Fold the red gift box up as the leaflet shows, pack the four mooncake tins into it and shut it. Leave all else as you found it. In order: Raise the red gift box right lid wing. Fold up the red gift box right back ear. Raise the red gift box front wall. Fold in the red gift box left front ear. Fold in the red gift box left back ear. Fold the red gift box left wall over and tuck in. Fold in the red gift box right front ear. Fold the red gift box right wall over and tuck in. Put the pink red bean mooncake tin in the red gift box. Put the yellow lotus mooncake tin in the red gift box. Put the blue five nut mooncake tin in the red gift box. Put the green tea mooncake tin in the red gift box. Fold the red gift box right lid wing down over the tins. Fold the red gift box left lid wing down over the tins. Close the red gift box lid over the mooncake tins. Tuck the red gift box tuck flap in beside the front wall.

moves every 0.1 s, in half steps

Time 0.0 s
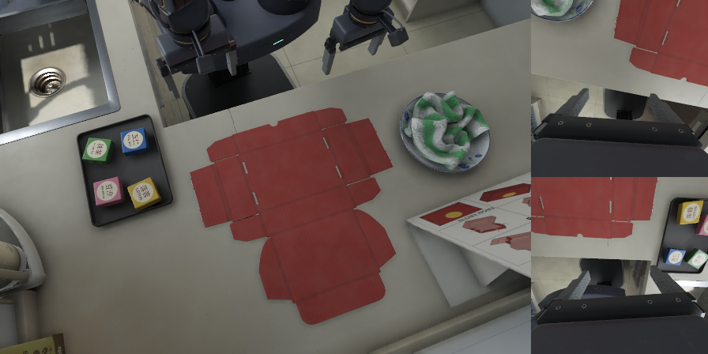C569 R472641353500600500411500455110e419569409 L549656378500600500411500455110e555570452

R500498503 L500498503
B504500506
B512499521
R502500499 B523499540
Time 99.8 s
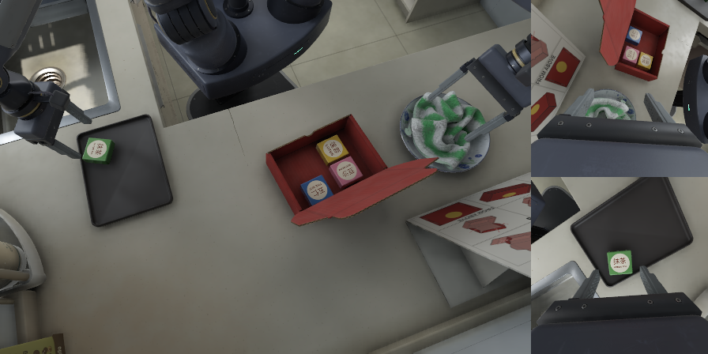C569 R402666334522597498490500401073e435569385 L589642333453586481438483577092e583604414

R507534502
R514568501
R517578502
R513558503
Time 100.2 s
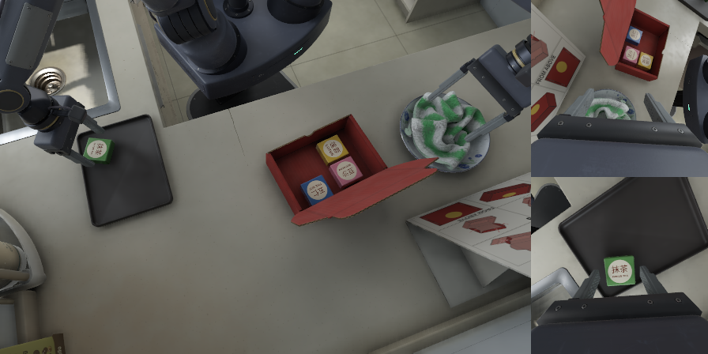C569 R405679334522597498490500401073e437571377 L590642333453586481438483577092e583604414

R508532504
hold
hold
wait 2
R498498501
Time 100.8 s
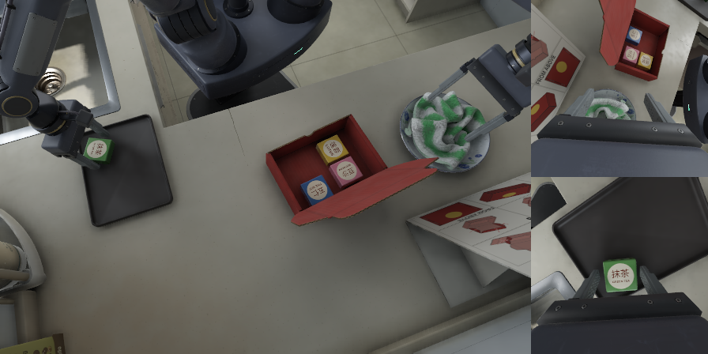C569 R406681334522597498490500401073e437572374 L589642333453586481438483577092e583604414

hold
hold
hold
R500498503500500500495
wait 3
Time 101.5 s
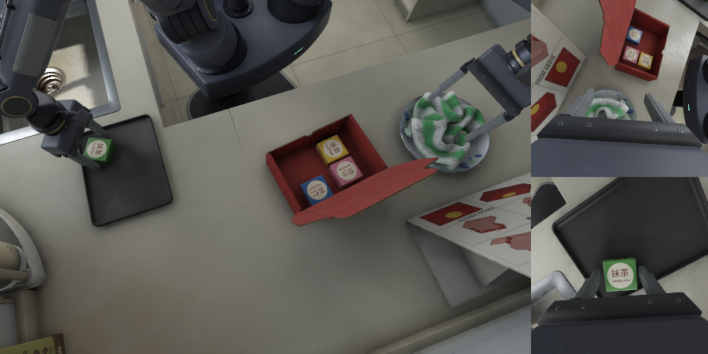C569 R406681334522597498490500401068e437572374 L589642333453586481438483577092e583604414

R500498503500500500495
hold
R501498502500500500495
hold
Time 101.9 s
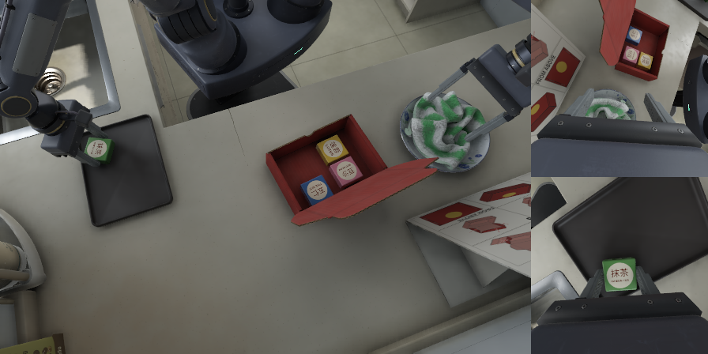C569 R406681334522597498490500401058e437572374 L589642333453586481438483577092e583604414

R501498502500500500495
R498498501
R498498501500500500495
hold
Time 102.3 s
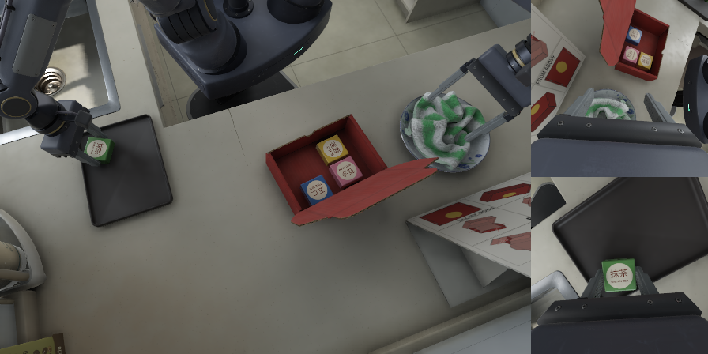C569 R406681334522597498490501401055e437572373 L589642333453586481438483577092e583604414

hold
hold
R504466505
R515434509499502498500
R545420520499510498500
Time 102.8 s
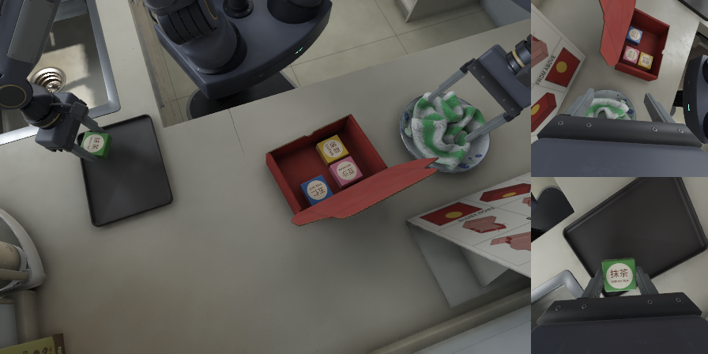C569 R407673335523597498488500401055e436570381 L589642333453586481438483577092e583604414

R578426532500518500500
R600436537500526500500
R608444533500534500500
R619450529500540500500
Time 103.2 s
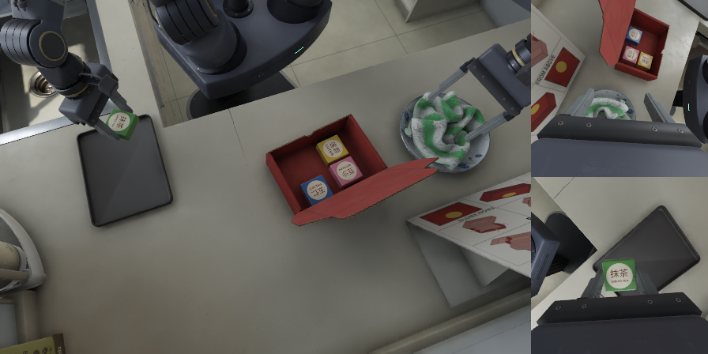C569 R428661341521598493469499405055e427570413 L589642333453586481438483577092e583604414

R623456521502540499500
R628466514502540499500
R626474505500538497500
R631482499500538497500
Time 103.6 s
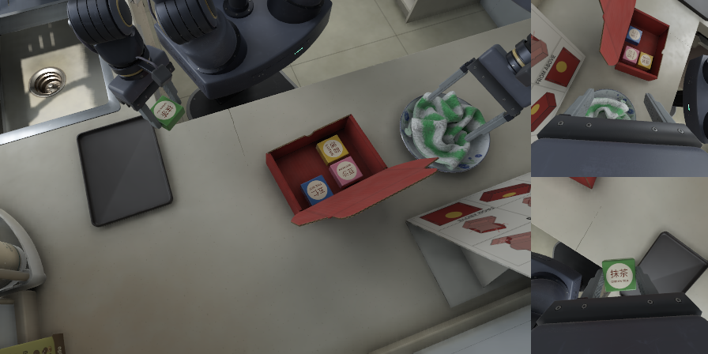C569 R454654343517598487444499417055e427571423 L590642333453586481438483577092e583604414

R629490493500538497500
R629498484500536497500
R630502479500536497500
R629508474502534496500
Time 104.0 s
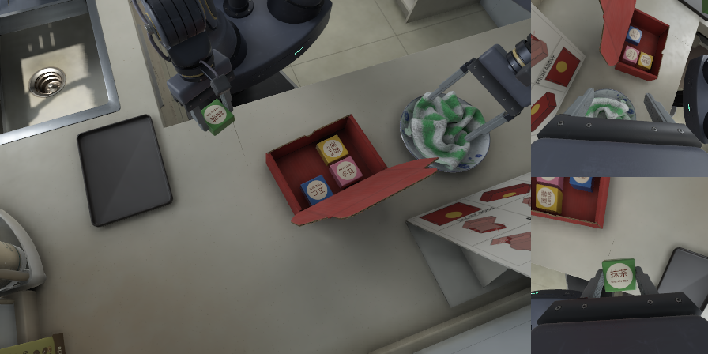C569 R480653339513598483424499435055e430568412 L590642333453586481438483577092e583604414

R629514471500534497500
R625520467500530497500
R627522463500528497500
R622526462502522496500
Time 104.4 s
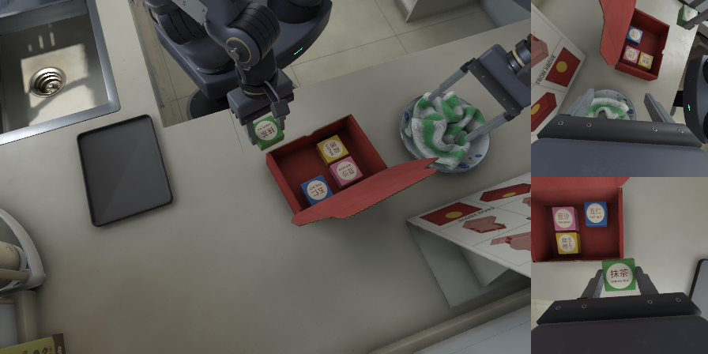C569 R506657331510597480413499451055e436569383 L590642333453586481438483577092e583604414

R613530464500514497500
R586546473
R560564482
R531580490
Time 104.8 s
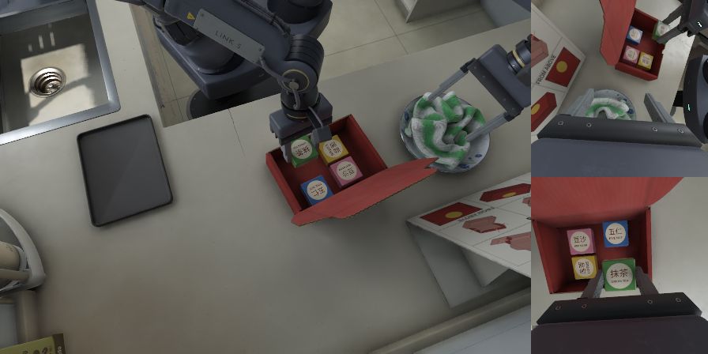C569 R522668326510597479411500455055e448576362 L590642333453586481438483577092e583604414

R510584497
R500570500
R499548498
R500526497
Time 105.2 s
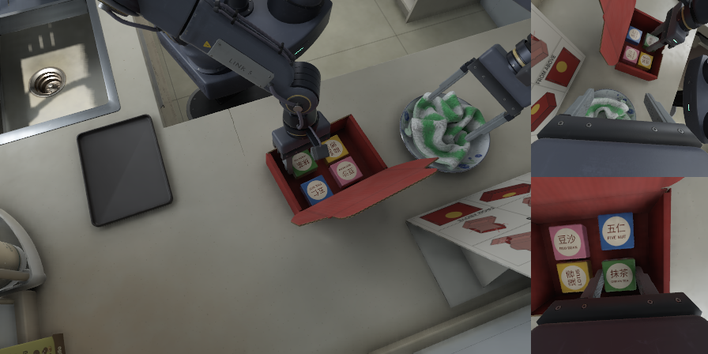C569 R523681325510597480411500455055e453581355 L590642333453586481438483577092e583604414

R500508500
hold
hold
R498500501500502500518
R498498501
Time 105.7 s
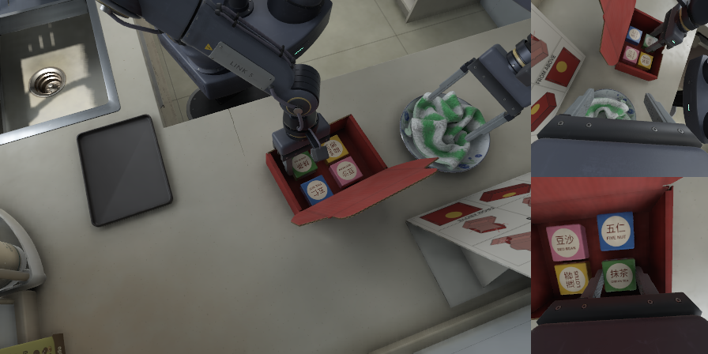C569 R523682325510597480410500456055e454581354 L590642333453586481438483577092e583604414

hold
hold
R500494503
R498464501e487496506
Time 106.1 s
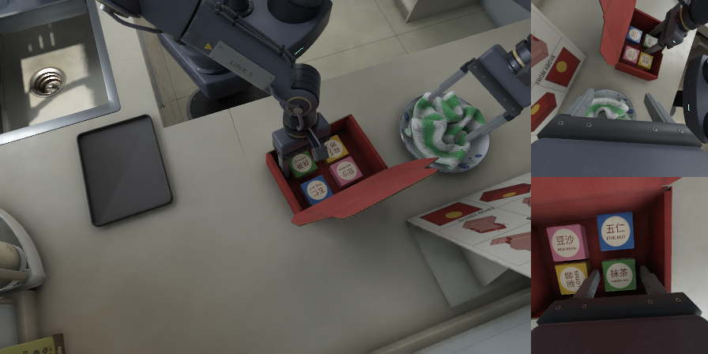C569 R523681325510597480410500456073e454581354 L590642333453586481438483577092e583604414

R497428500500498500500
R487404490501488502500
R475402479504474502500
R455404462507456502500
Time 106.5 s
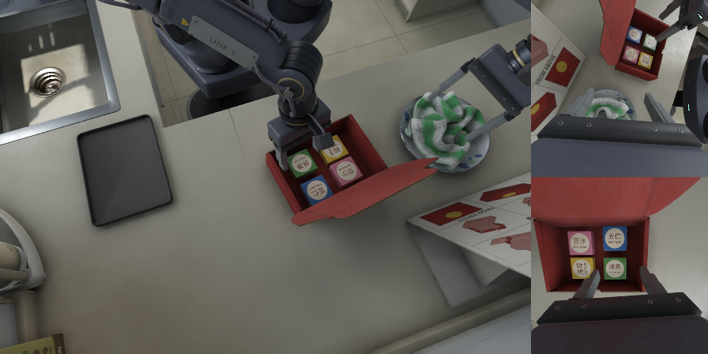C569 R520662322512598483417501445073e447577361 L590642333453586481438483577092e583604414

R438408447508440501500
R431412441510432502500
R432414437510428502500 L497500500
R454428432510428502500 L481506477499500498500
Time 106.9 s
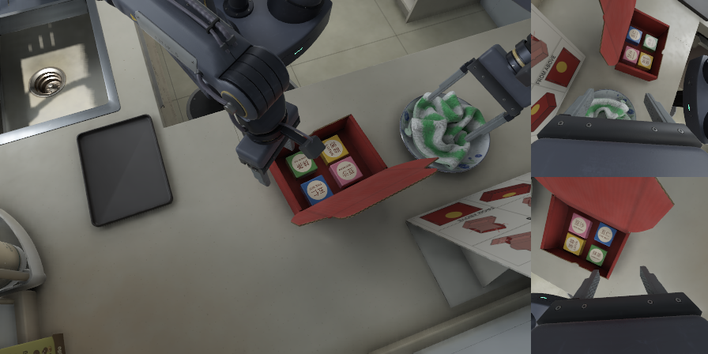C569 R506644309516599496451505413073e439577364 L589642333453586481438483577092e583604414

R477448425510428502500e515552420 L461512452497500497500
R502466418510428502500 L450516448
R517476414510428502500 L453514461
R528486427508434504500 L458512477
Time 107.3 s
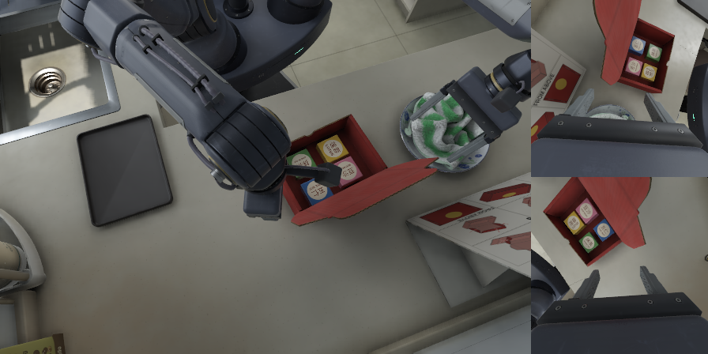C569 R506636292514598512499512401073e445589347 L580645323454587480438484577092e577609406

R532496438508442504500 L460510483
R538512461505456503500 L468508490
R546534496501474502500
R541538518
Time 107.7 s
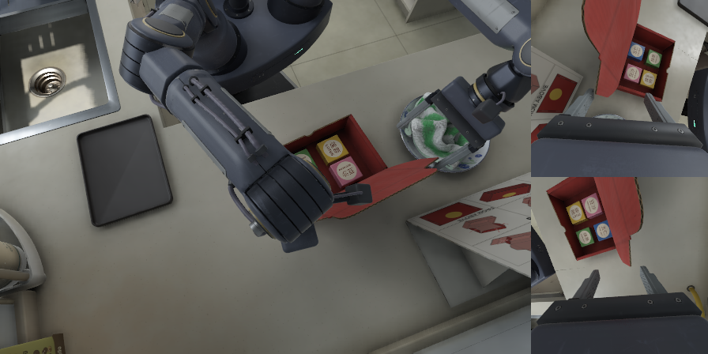C569 R514640286509598518525516404073e461600336 L575647321454587480438484577092e575608405

R522522518
R509506508 L500498503
R503500503500500500500
hold
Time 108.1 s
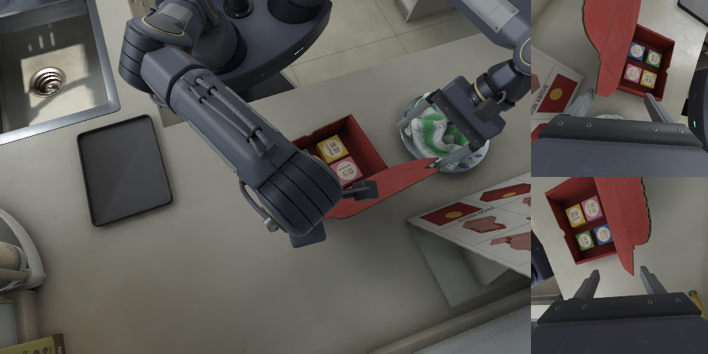C569 R516642287508598518525515404073e461600336 L575646321454586480438484577092e575608405

hold
R499496511500500500460 L501500504497500500460
R498496517497500500460 L501500504497500500460
R497496515497500500460 L501498504499500498460
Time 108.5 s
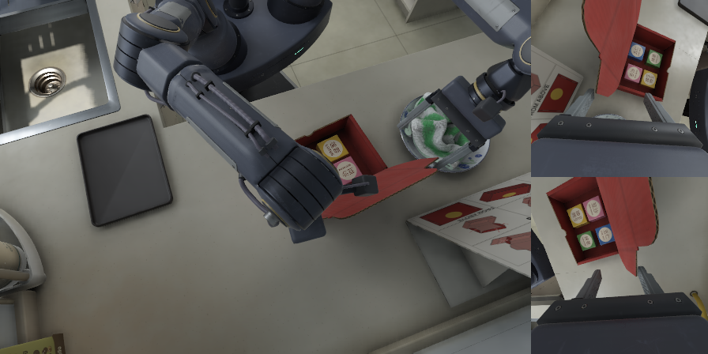C569 R516642289508598517525514404059e460599337 L575647321454586479438485577084e576607406

R499496508500500500460 L500498503500500500500
R501498504500500500460 L500498503500500500460
R501498504500500500462 L501500504500500500460
L501498504500500500460
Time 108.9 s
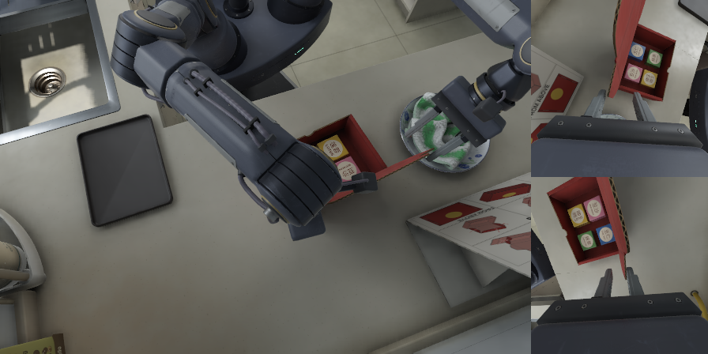C569 R516642290508598517525515404018e459599337 L575647321454586479438485577042e576607406

R500498503 L500498503500500500460
L500498503500500500465
hold
hold
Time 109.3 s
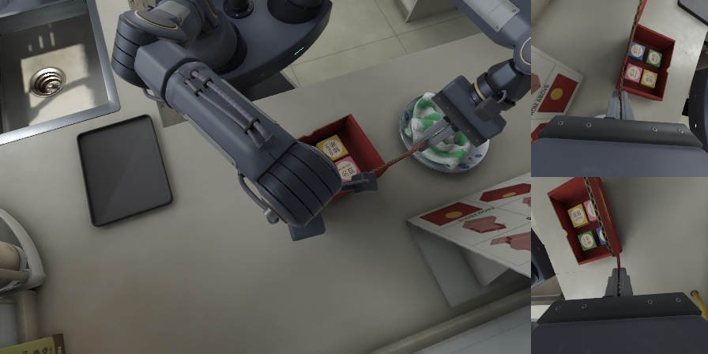C569 R516642290508598517525515404002e459599337 L575646321454586480438485577002e575608406

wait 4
R500500503
hold
hold
L500500503
hold
Le490494498
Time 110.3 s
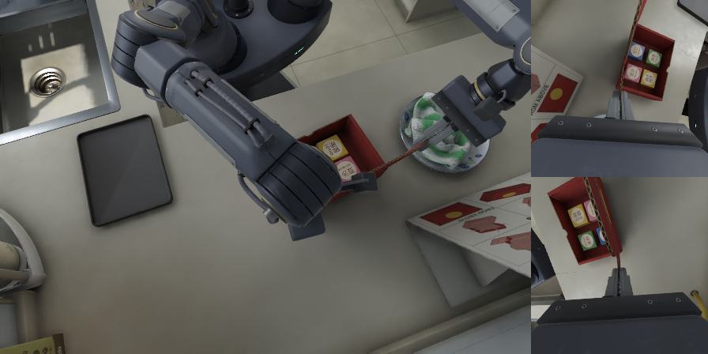C569 R516642290508598517525515404002e459599337 L575646321454586480438485577002e575608406

R499500506500502500500 L500500503499498498500
R499500511496512498500 L495500507495488497500
R497500518490522498500 L490500513492476494500
R493500524489528496500 L487500516491468492500
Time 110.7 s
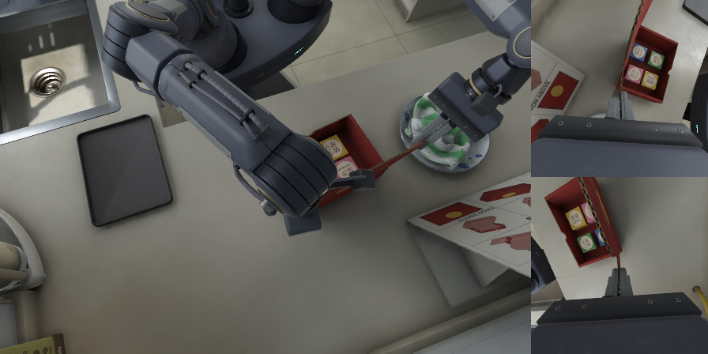C569 R515642291510599513518511402002e455595339 L574646322458587474432489572002e575598412

R495502525489530496500 L486500517491468492500e481428562
R496502524489530496500 L487502516491470492500e475438554
R496502524489530496500 L486502517491470492500
R498502525490540498500e471472534 L483502517492460494500
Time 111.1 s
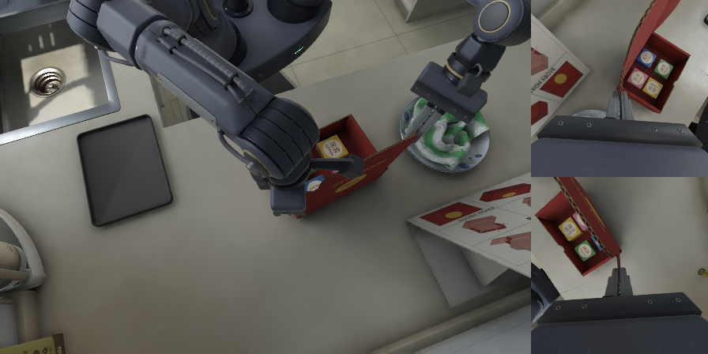C569 R514642295515599502497503400002e447588347 L572646325469586459417497556002e571585425

R500502528492560496500 L477502516493442495500
R503502532493572495500 L473502517493430495500
R505504535492574494500 L469504515491426495500
R505506535490572490500 L470508514486428496500
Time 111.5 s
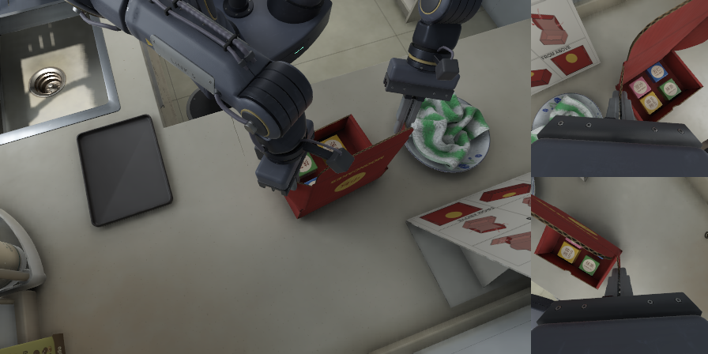C569 R514642301516598488452498412002e443581356 L567647328495583445401502513002e558574434

R506508536487570487500 L469510513485430497500
R505510535486564483500 L469512513480436498500
R502512534484558480500 L470516511477442498500
R499516537481550477500 L472520513471450496500
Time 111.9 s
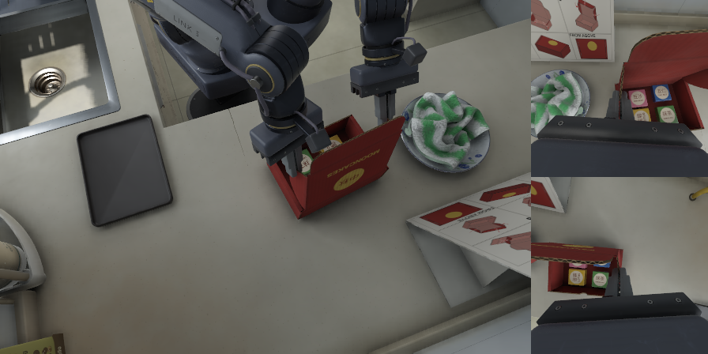C569 R515644307518594470417497444002e441574368 L561649331524574437406502467002e532570436

R495520535477538475500 L474522516466462494500
R491524533471526474500 L478528518464476491500
R485528533465514477500 L482532520462488485500
R483530530464504481500 L487532521464498481500
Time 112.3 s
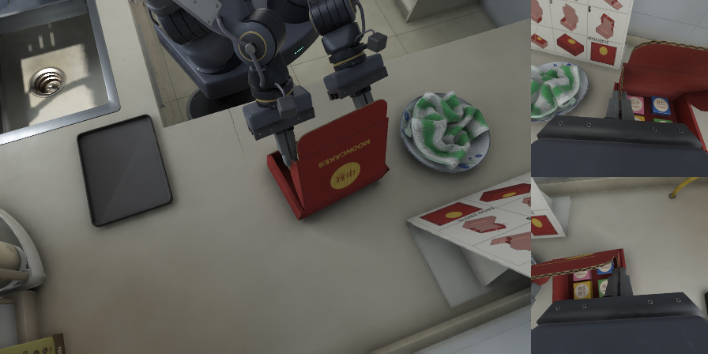C569 R514649314526580445408503461002e437570381 L556654335541552425414496450002e498580435

R486528524467498485500 L494530518469502481500e399586474
R490526519471494490500 L497526515475504482500e426580473
R491526518474494493500 L499524514478504482500e443576472
R496518514482496494500 L500518510484504487500e461556478
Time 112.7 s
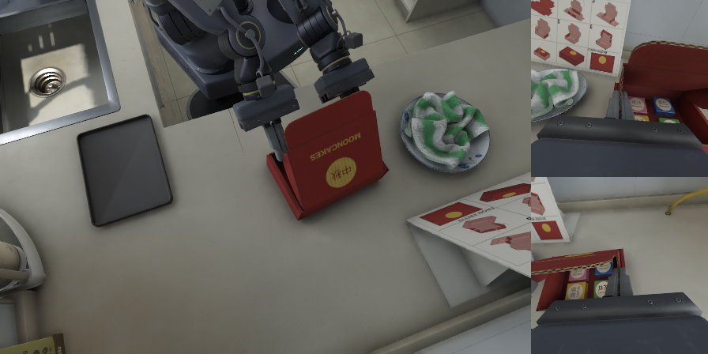C569 R511655318535562430410501457002e435569385 L555659338544530415412498453002e481596430

Le483528488
L501502502499498498500
hold
hold
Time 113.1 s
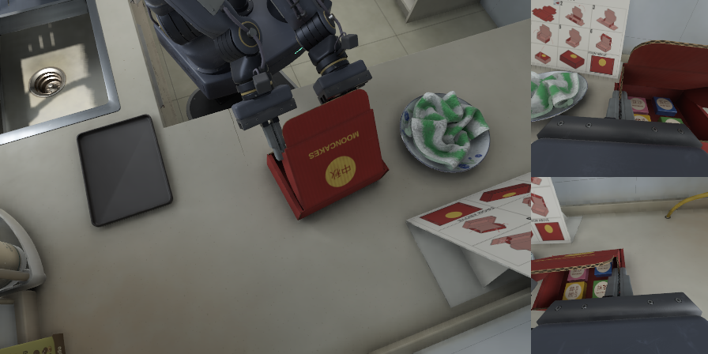C569 R511656319536559428410501456002e436569384 L555660338544526414411499454002e479600429

R501498504501500502540
R498494510501500502540
R485474533503500500540
R473454556503500500540
